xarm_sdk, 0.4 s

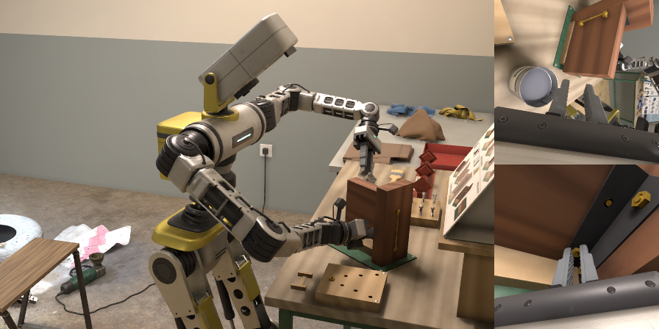R 455 181 891, 57 79 -22, 71 -34 62, 12. L 336 405 1007, 21 -74 -64, -29 -67 68, 24. Base. Camera 880 -1400 1667, -45 83 -33, 88 47 0
right.set_servo_cartesian([455.3, 180.5, 891.1, 109.3, -48.9, 129.5])
right.set_gripper_position(93)
left.set_servo_cartesian([336.4, 405.2, 1006.8, 133.0, -20.6, -2.4])
left.set_gripper_position(185)
base.move(0.0, 0.0, 0.0)

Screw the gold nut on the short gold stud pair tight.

right.set_servo_cartesian([456.0, 180.1, 892.8, 120.5, -60.3, 120.3])
right.set_gripper_position(170)
left.set_servo_cartesian([336.4, 405.4, 1006.7, 133.0, -20.6, -2.4])
